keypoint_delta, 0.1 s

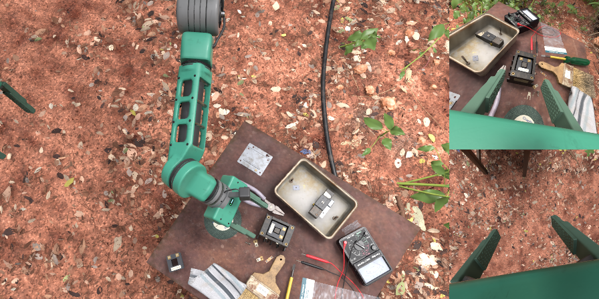R -448 647 264, 20 96 -19, -29 -12 -95, 104. L 80 860 103, 71 62 -33, -42 0 -91, 71. Base. Camera 943, 0 95 32, 100 0 0

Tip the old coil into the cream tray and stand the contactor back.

R500500500 L508512496501500502501500502 B500500500
